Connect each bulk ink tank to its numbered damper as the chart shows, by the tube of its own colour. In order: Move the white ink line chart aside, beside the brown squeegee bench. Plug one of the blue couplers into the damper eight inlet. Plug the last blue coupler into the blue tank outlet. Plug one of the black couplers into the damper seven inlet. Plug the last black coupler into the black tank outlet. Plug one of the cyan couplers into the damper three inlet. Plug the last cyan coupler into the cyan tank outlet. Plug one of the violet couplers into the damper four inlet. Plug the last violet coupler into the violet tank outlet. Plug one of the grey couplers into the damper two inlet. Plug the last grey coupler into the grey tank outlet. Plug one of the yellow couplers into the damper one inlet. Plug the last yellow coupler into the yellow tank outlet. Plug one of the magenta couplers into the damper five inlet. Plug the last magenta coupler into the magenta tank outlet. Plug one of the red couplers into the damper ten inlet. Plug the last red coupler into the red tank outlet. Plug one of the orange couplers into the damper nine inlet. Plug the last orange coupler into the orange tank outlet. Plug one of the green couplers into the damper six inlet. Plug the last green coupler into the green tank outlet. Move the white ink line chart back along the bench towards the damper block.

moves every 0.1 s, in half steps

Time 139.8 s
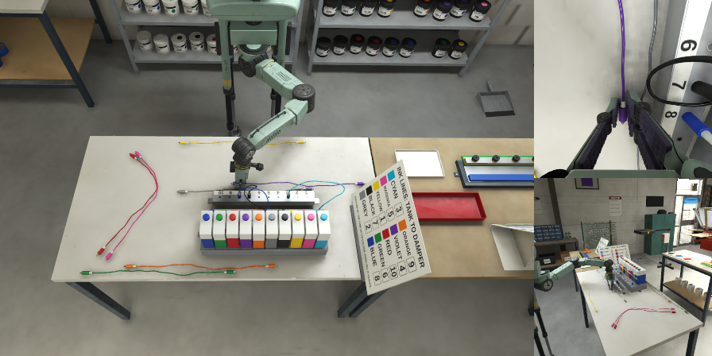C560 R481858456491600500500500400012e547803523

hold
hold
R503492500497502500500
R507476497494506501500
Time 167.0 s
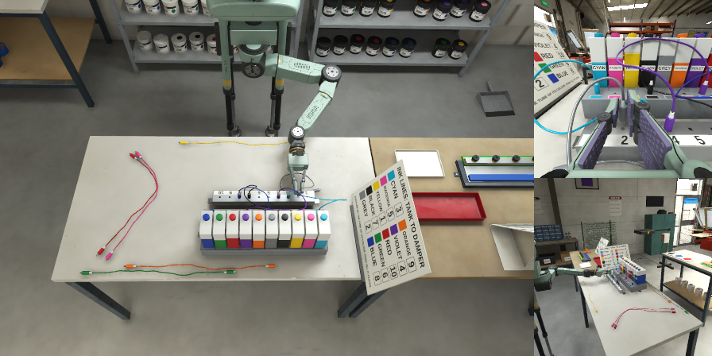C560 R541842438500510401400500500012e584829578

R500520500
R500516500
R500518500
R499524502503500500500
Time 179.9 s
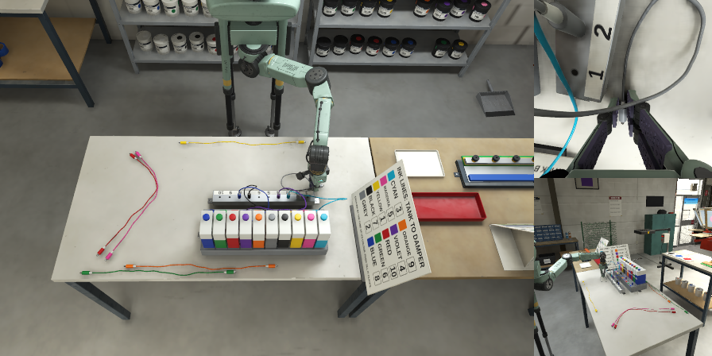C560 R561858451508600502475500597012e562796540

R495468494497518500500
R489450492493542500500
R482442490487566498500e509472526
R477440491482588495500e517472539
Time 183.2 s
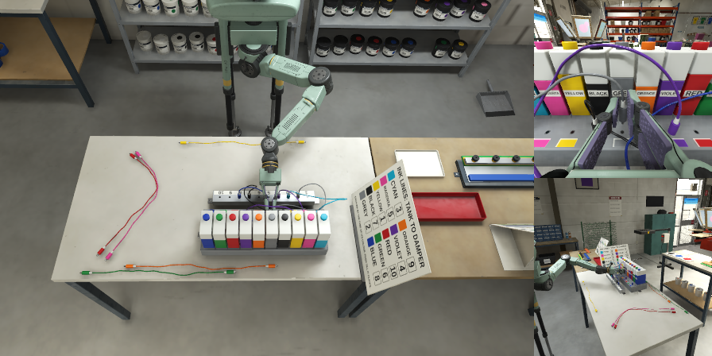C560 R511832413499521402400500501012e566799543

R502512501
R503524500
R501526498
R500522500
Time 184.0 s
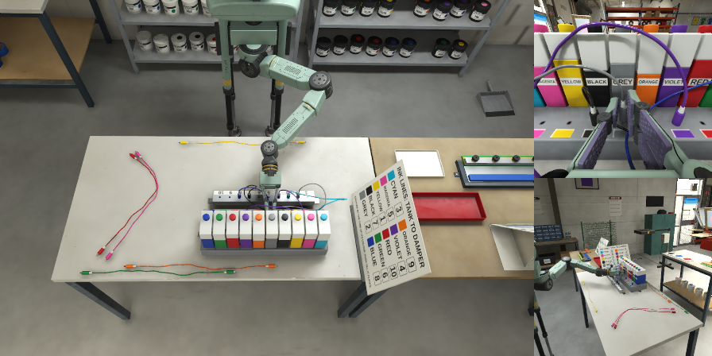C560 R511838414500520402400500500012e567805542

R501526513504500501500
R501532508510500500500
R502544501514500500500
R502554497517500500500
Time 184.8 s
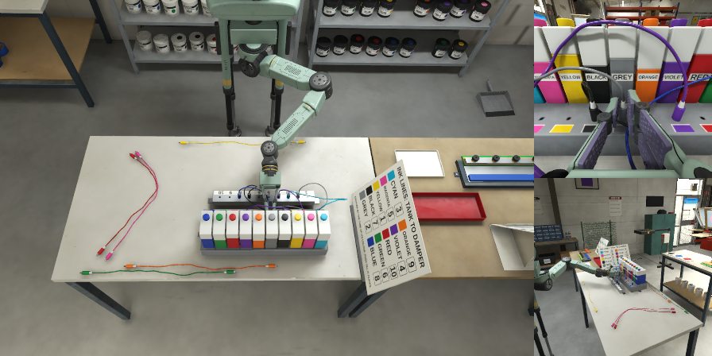C560 R511840414500521402400500501012e567806542

R500502503502500501500
R500494503
hold
hold
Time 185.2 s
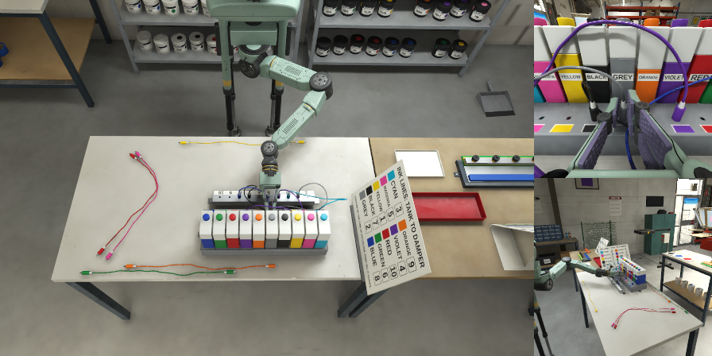C560 R511840414499521402400500501012e567805543

R499498502
hold
hold
hold
R500500500
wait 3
R500500500500500500512
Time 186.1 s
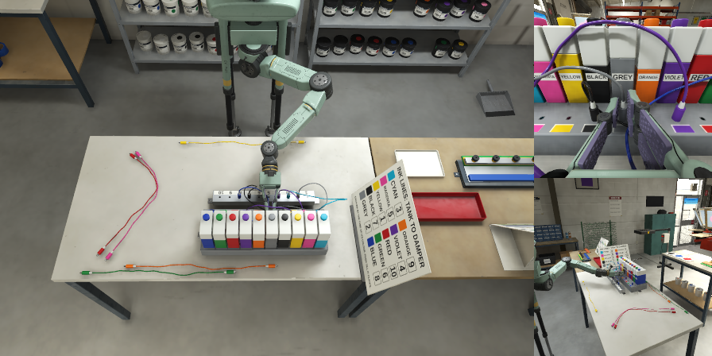C560 R511840414499521402400500501012e567805542

hold
hold
R500500500
hold
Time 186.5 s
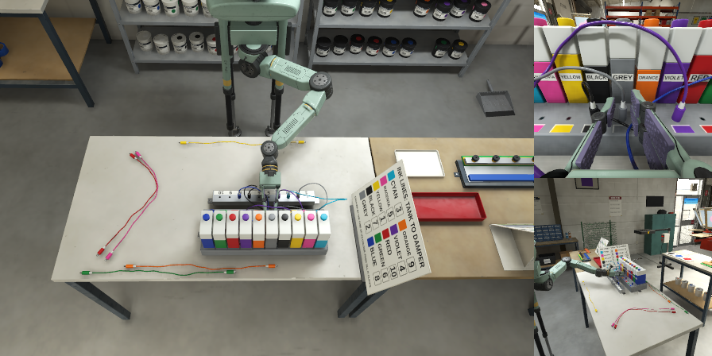C560 R511839414499521402400500501024e567805542

R501494513500500503500
R502486528501498506500
R507476546506492523500
R510470563514486546500
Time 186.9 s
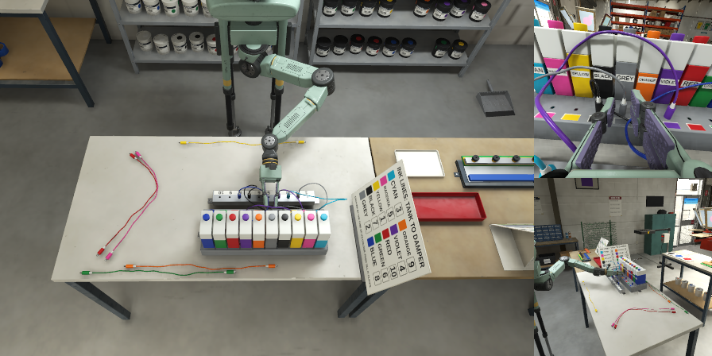C560 R512836422500524403401487496024e569803547

R515466569522478569500
R520464565527470587500
R524462563528460596500
R525464562528454596500e518504537
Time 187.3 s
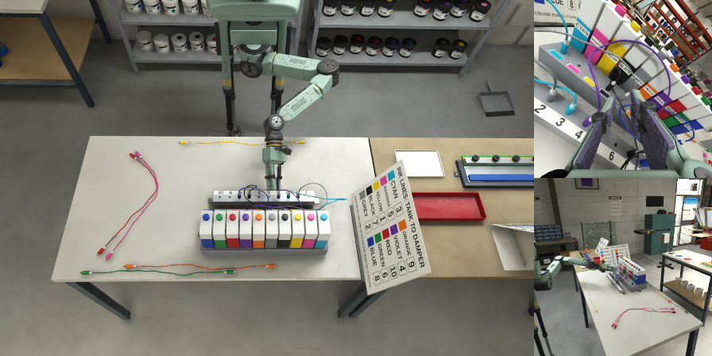C560 R516828436502543410432434467024e575802558

R524470563530448594500e518506534
R527476566529444591500e513512526
R531484568530438587500e513516524
R530492569529434584500e511514522
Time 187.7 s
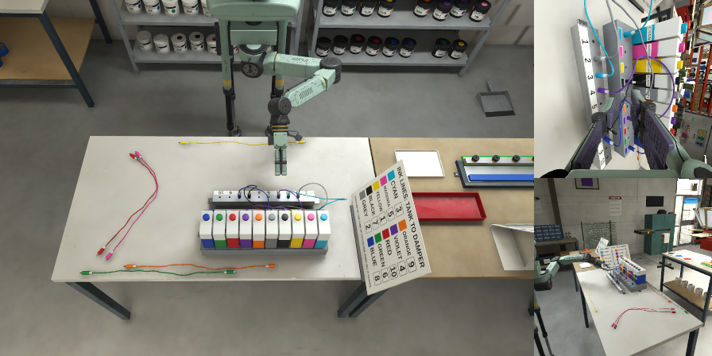C560 R522823451503563422504422438024e578804564

R528500571528428578500e510508521
R530506572528422576500e510508521
R531510571527420570500e506504519
R531514571527416566500e507500522
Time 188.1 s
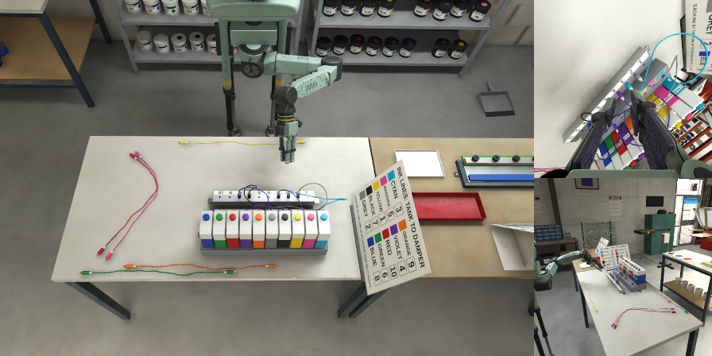C560 R529824466504578438574455449024e580806569

R532514573528410561500e505494521
R532514573528406558500e504490522
R532512573527402553500e503486524
R532514573527402546500e502482526
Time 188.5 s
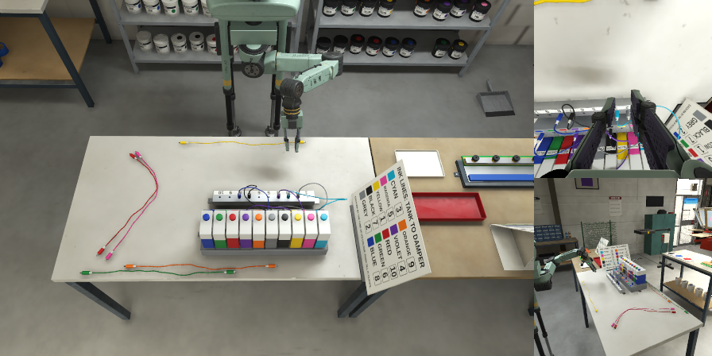C560 R535827482506590458600498509024e582804575

R532512573527400538500e501474530
R530512572526398533500e500472532
R531514571523396526500e499472533
R531514571524392522500e498468535
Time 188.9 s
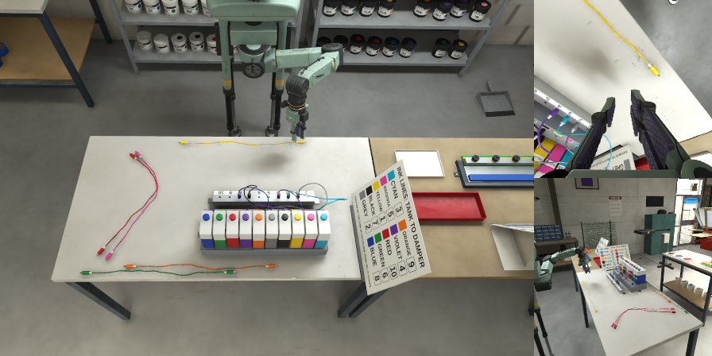C560 R542830498508598480564511576024e582799582

R528520568521398515500e496468534
R525530562520406509500e496474534
R520534545517428504500
R513530526510454502500
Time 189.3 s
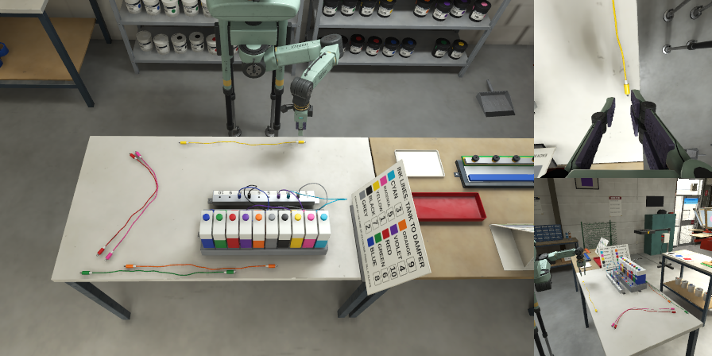C560 R547836509509600498507501600024e581794589

R507520515504476501500
hold
R500502500
hold
hold
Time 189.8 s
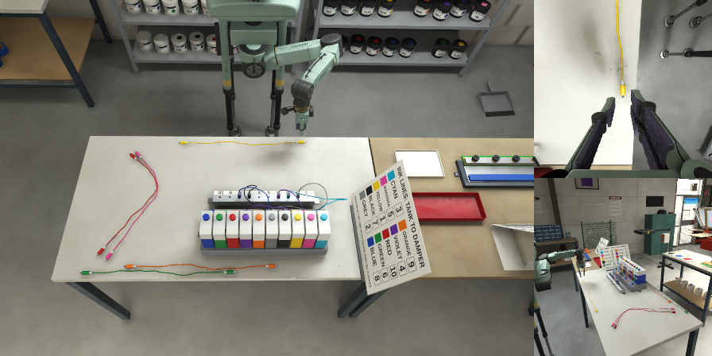C560 R547838510509600499501500600024e581794590

hold
R496520499
R491544499
R490564498
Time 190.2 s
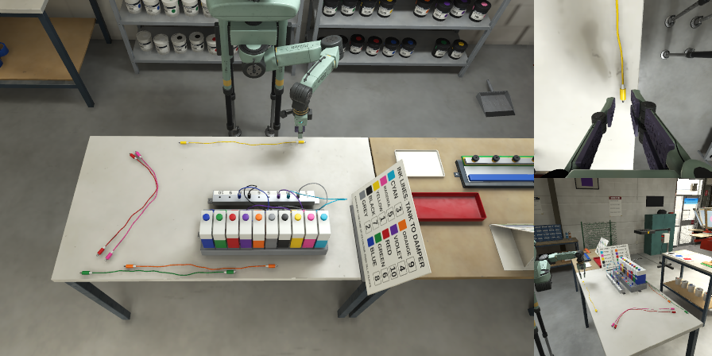C560 R546844510509600500501500600024e582796590

R490570498500498500500e506524492
R494560498e503518495
R496550499500500500500
R500532500
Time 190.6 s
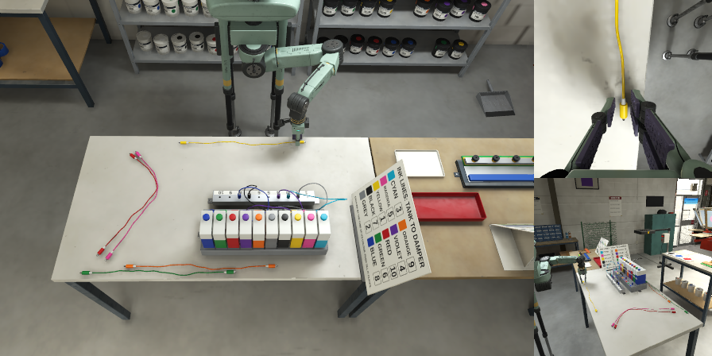C560 R545857510509600500500500600024e583801589

R500516500
R500506500
R500502500
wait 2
R500502500500500500476
hold
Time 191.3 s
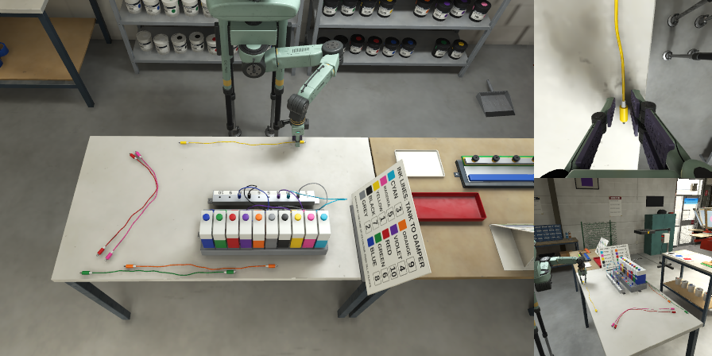C560 R545858510508600500500500600024e583802589

hold
hold
hold
hold
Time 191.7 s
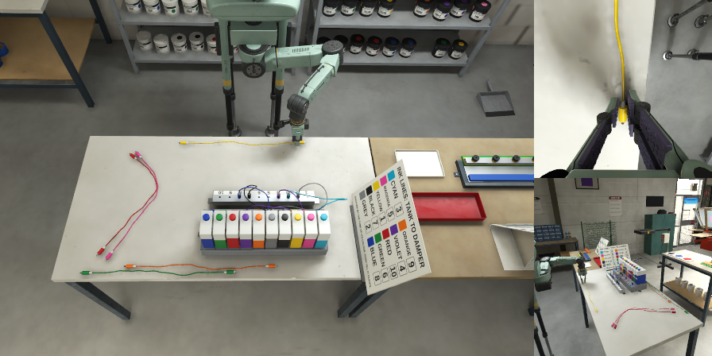C560 R545858510508600500500500600013e583802589

hold
hold
hold
hold
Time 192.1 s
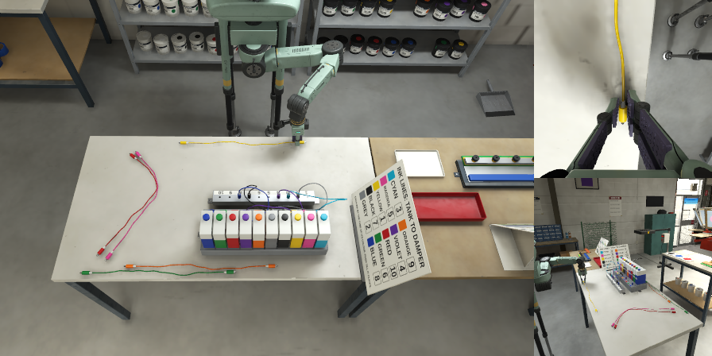C560 R545858510508600500500500600012e583802589

R501492498498504499500
R502478494497508500500
R501462488491524499500
R501450481482546497500
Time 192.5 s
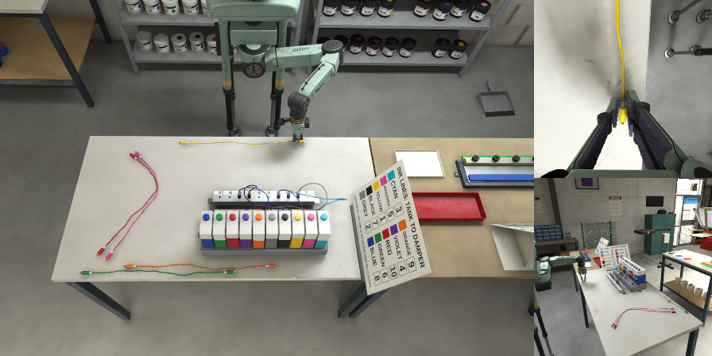C560 R545854509509600496509503600012e583802589

R502446477473570493500e505516538
R503450475465586488500e506532548
R503458468462594478500e507546546
R503464461460594470500e506554543
